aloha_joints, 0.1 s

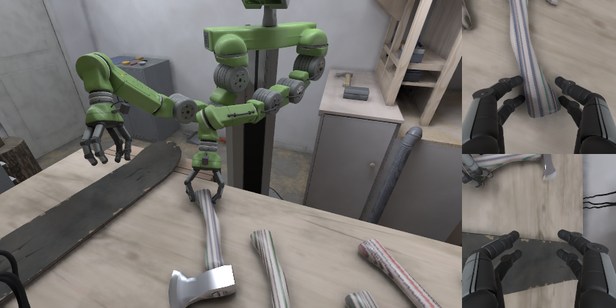R joints 72 34 69 31 151 151 104, 377 -686 199, 55 -6 -83, 63 -62 47, 62, tips 18 -39 147, 18 39 147, -18 39 147, -18 -39 147. L joints -66 64 13 25 135 88 -72, 455 -454 30, 47 -29 -83, -41 -91 9, 51, tips 18 33 147, 18 -34 147, -18 -32 147, -18 43 147. Torso joints 609. Camera 1011 -579 562, -78 31 -55, 38 92 -2
[-1.153, 1.113, 0.227, 0.440, 2.364, 1.532, -1.251, 0.40, 0.018, 0.033, 0.147, 0.018, -0.034, 0.147, -0.018, -0.032, 0.147, -0.018, 0.043, 0.147, 1.248, 0.592, 1.203, 0.546, 2.628, 2.640, 1.818, 0.49, 0.018, -0.039, 0.147, 0.018, 0.039, 0.147, -0.018, 0.039, 0.147, -0.018, -0.039, 0.147, 0.609]

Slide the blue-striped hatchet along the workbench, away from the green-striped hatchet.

[-1.153, 1.115, 0.226, 0.439, 2.364, 1.531, -1.250, 0.38, 0.018, 0.028, 0.147, 0.018, -0.035, 0.147, -0.018, -0.027, 0.147, -0.018, 0.043, 0.147, 1.249, 0.593, 1.203, 0.546, 2.628, 2.639, 1.818, 0.50, 0.018, -0.039, 0.147, 0.018, 0.039, 0.147, -0.018, 0.039, 0.147, -0.018, -0.039, 0.147, 0.609]
